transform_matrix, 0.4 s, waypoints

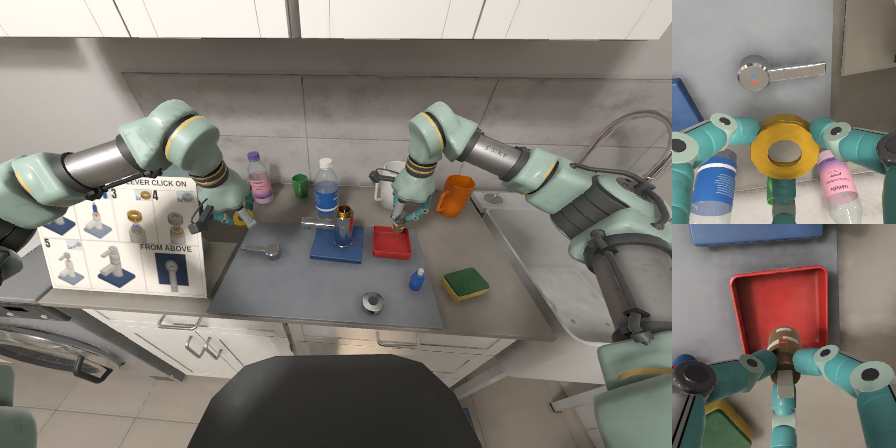R 560 -183 144, 14 1 -99, 72 -68 10, 15, tips 0 -14 146, 14 8 146, -14 8 146. L 519 214 180, 33 0 -94, -25 96 -9, 40, tips 0 28 145, 24 -13 146, -25 -14 146. Base. Head -1 42. Camera 111 -1 529, 74 -1 -68, -2 -100 0
right matrix: 0.676 0.723 0.143 0.560 0.729 -0.684 0.012 -0.183 0.106 0.096 -0.990 0.144; gripper: 0.015; thumb: 0.000 -0.014 0.146; index: 0.014 0.008 0.146; middle: -0.014 0.008 0.146
left matrix: -0.909 -0.252 0.333 0.519 -0.269 0.963 -0.004 0.214 -0.319 -0.093 -0.943 0.180; gripper: 0.040; thumb: 0.000 0.028 0.145; index: 0.024 -0.013 0.146; middle: -0.025 -0.014 0.146
base: 0.000 0.000 0.000
head: -0.016 0.736

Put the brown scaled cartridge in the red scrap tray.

right matrix: 0.677 0.723 0.139 0.561 0.729 -0.684 0.011 -0.182 0.104 0.094 -0.990 0.126; gripper: 0.000; thumb: 0.000 0.006 0.135; index: -0.012 -0.006 0.128; middle: 0.012 -0.007 0.129
left matrix: -0.909 -0.252 0.333 0.519 -0.269 0.963 -0.005 0.214 -0.320 -0.094 -0.943 0.180; gripper: 0.025; thumb: 0.000 -0.002 0.129; index: -0.010 0.008 0.123; middle: 0.010 0.010 0.120
